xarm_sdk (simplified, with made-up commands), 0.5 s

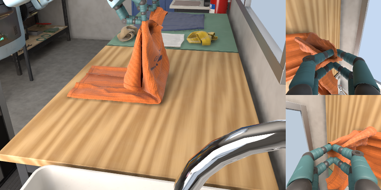R 702 -105 1130, 69 2 -72, -72 -2 -69, 0, tips 19 -10 129, 19 4 127, -19 5 127, -19 -5 127. L 705 102 1129, 69 -2 -72, 72 -2 69, 0, tips 18 11 129, 19 -6 127, -19 -5 127, -19 5 127. Base. Camera 886 -979 1335, -18 86 -47, 98 20 -1
right.set_servo_cartesian([701.7, -105.4, 1129.7, -136.1, 0.1, -88.3])
right.set_gripper_position(0)
right.move_thumb(18.7, -10.1, 129.0)
right.move_index(18.6, 4.3, 126.7)
right.move_middle(-18.6, 4.6, 127.2)
right.move_ring(-18.6, -5.0, 127.3)
left.set_servo_cartesian([705.1, 102.0, 1129.1, 136.2, -0.2, 88.3])
left.set_gripper_position(1)
left.move_thumb(18.5, 10.6, 129.1)
left.move_index(18.6, -5.8, 127.4)
left.move_middle(-18.6, -4.9, 127.2)
left.move_ring(-18.6, 4.8, 127.3)
base.move(0.0, 0.0, 0.0)

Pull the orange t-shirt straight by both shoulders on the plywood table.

right.set_servo_cartesian([712.4, -78.3, 1128.6, -135.8, 0.1, -82.5])
right.move_thumb(18.7, 11.7, 116.8)
right.move_index(18.6, -22.2, 107.9)
right.move_middle(-18.6, -22.3, 107.2)
right.move_ring(-18.6, 22.5, 107.4)
left.set_servo_cartesian([716.2, 78.5, 1128.0, 135.9, -0.1, 82.6])
left.set_gripper_position(0)
left.move_thumb(18.3, -11.5, 116.9)
left.move_index(18.6, 22.6, 107.5)
left.move_middle(-18.6, 22.1, 108.1)
left.move_ring(-18.6, -21.7, 108.1)
base.move(0.1, 0.0, 0.0)
